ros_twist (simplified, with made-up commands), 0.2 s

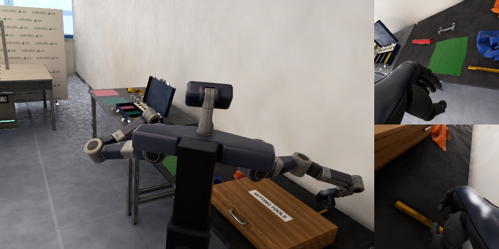R 410 -624 884, 0 0 -100, 73 68 0, 11, tips 17 28 106, 18 64 107, 6 43 73, -10 40 65, -21 39 59. L 367 270 1098, 0 0 -100, -99 13 0, 25, tips 15 -27 124, 21 -66 125, 4 -67 125, -13 -67 121, -28 -69 109. Base. Camera -1069 -135 1799, 92 18 -35, 22 -97 8

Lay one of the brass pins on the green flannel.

right_twist: {linear: {x: 0.001, y: -0.001, z: -0.008}, angular: {x: 0.00, y: 0.00, z: 0.00}}
right_gripper: {position: 0.014}
right_thumb: {thumb_x: 0.000, thumb_y: 0.000, thumb_z: 0.000}
right_index: {index_x: -0.004, index_y: 0.012, index_z: 0.004}
right_middle: {middle_x: 0.000, middle_y: -0.002, middle_z: 0.008}
right_ring: {ring_x: 0.000, ring_y: 0.000, ring_z: 0.000}
right_little: {little_x: 0.003, little_y: -0.001, little_z: 0.005}
left_twist: {linear: {x: 0.000, y: 0.000, z: 0.000}, angular: {x: 0.00, y: 0.00, z: 0.00}}
left_gripper: {position: 0.025}
left_thumb: {thumb_x: 0.000, thumb_y: 0.000, thumb_z: 0.000}
left_index: {index_x: 0.000, index_y: 0.000, index_z: 0.000}
left_middle: {middle_x: 0.000, middle_y: 0.000, middle_z: 0.000}
left_ring: {ring_x: 0.000, ring_y: 0.000, ring_z: 0.000}
left_little: {little_x: 0.000, little_y: 0.000, little_z: 0.000}
cmd_vel: {linear: {x: 0.000, y: 0.000}, angular: {z: 0.00}}
